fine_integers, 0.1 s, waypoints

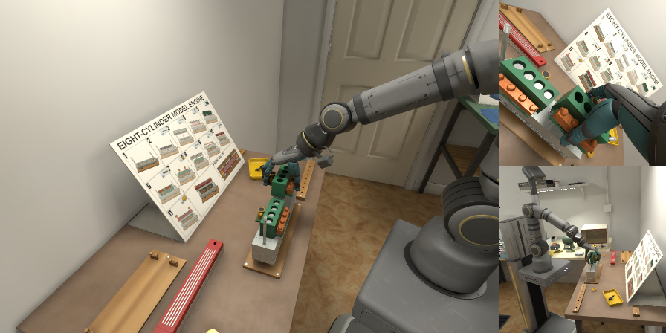R 428 88 133, 0 -1 -100, 94 35 0, 68, tips 13 0 106, 20 81 106, 5 81 106. Base. Camera 151 532 521, 55 -63 -54, -76 -65 -1
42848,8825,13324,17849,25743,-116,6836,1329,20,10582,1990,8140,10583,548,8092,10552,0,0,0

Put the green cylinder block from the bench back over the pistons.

42520,8966,13027,17497,25615,-442,5398,1360,1732,10670,1946,7239,10698,509,7164,10510,-12,-10,-3
